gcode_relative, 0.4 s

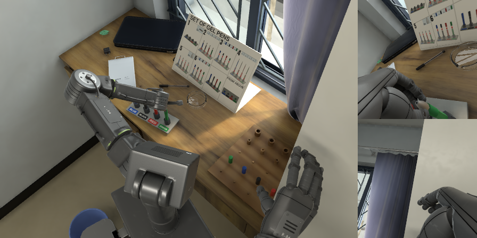R 236 -120 1640, 53 74 -42, 65 -3 76, 81, tips 13 -10 103, 18 89 104, 3 90 105, -11 90 102, -24 88 86. L 298 557 1010, 0 0 -100, -36 -93 0, 7, tips 13 -28 104, 20 -50 105, 6 -46 105, -8 -34 52, -18 -33 47. Base. Camera 5 -276 2165, 22 53 -82, 87 -49 -8

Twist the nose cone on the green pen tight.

T1 G91 G1 X-0.9 Y-0.1 Z0.1
T2 G91 G1 X-1.1 Y0.3 Z0.3 A0.1 B0.1 C-40.8 S0.0
